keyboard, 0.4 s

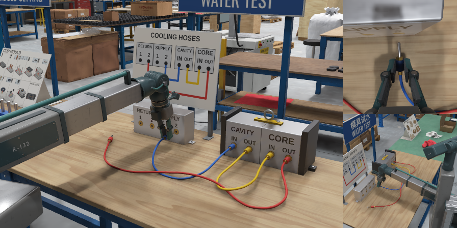R -23 550 1390, 15 96 22, 82 0 -57, 17. Base. Camera 610, 0 32 95, 100 1 0

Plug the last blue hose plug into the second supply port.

> d13 w19 x17
